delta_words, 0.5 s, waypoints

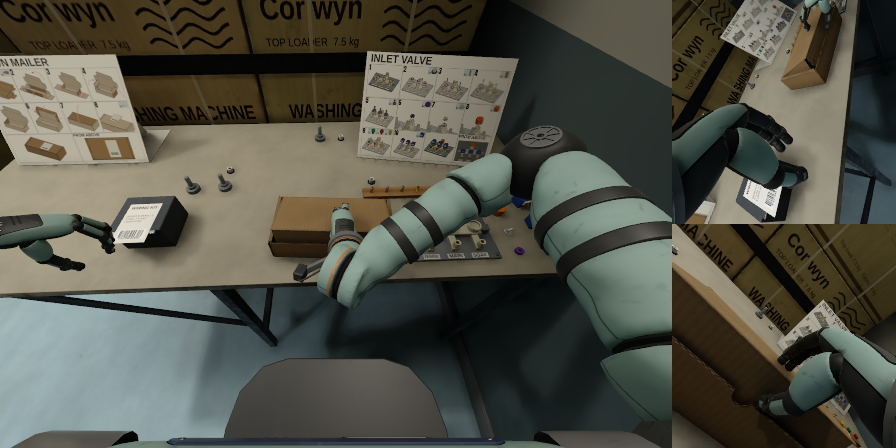R 9 441 315, 1 90 43, 3 -43 90, 42, tips 13 13 105, 17 66 105, 3 69 105. L -398 351 198, 0 100 0, -64 0 -77, 30, tips 13 -18 105, 17 -61 106, 3 -60 106. Base. Head 0 49. Camera 1413, 0 80 60, 100 0 0

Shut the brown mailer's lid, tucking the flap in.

R right 2 down 4 tipaway 2 close 3t501501500i500501500m501500499 L left 1t500501500i500501500m500500500 B500499500
